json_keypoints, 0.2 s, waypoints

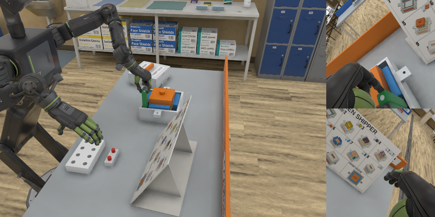R 468 -387 297, 0 0 -100, 100 0 0, 96, tips 15 -25 116, 21 118 116, 4 119 118, -12 119 114, -28 112 97. L 544 134 177, 2 -1 -100, -100 -1 -2, 10, tips 15 -30 124, 16 -65 125, 6 -45 62, -10 -43 56, -22 -42 51. Base. Camera 879 -984 865, -17 81 -57, 98 20 -1
{"right": {"points": [467.9, -387.2, 417.3, 409.7, -387.0, 297.3, 525.7, -387.2, 297.2], "thumb": [15.3, -24.6, 115.5], "index": [21.3, 117.7, 116.4], "middle": [4.2, 118.7, 117.6], "ring": [-12.4, 119.0, 114.5], "little": [-27.7, 112.2, 96.5]}, "left": {"points": [542.1, 134.5, 297.4, 529.5, 133.5, 177.1, 559.3, 133.8, 177.7], "thumb": [14.9, -30.3, 123.9], "index": [15.7, -65.0, 124.9], "middle": [6.2, -45.1, 62.3], "ring": [-10.1, -43.2, 55.6], "little": [-21.9, -41.8, 50.8]}, "base": [0.0, 0.0, 0.000]}

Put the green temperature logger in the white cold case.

{"right": {"points": [467.8, -387.2, 417.3, 409.7, -387.1, 297.3, 525.7, -387.3, 297.2], "thumb": [15.1, -24.7, 115.3], "middle": [4.2, 118.9, 117.6], "ring": [-12.4, 119.2, 114.4], "little": [-28.4, 114.6, 94.1]}, "left": {"points": [540.7, 133.8, 283.0, 533.1, 132.9, 162.8, 553.1, 133.1, 163.2], "thumb": [16.1, -44.1, 119.9], "index": [17.5, -51.2, 121.0], "middle": [6.2, -45.1, 62.2], "ring": [-10.2, -43.5, 55.4], "little": [-21.3, -41.1, 51.0]}}
